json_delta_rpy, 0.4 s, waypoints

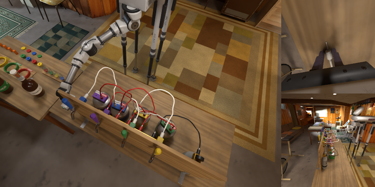R 898 -178 14, 9 0 -100, -99 -8 -9, 28. Base. Camera 1055 448 1085, -44 -17 -88, -45 89 5

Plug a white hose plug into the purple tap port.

{"arm": {"position": {"x": 0.0, "y": 0.0, "z": 1.0}, "rotation": {"roll": 0.3, "pitch": -0.6, "yaw": 0.5}, "grip": 0.00}, "base": {"forward": 0.3, "left": -0.5, "turn_left": 0.0}}
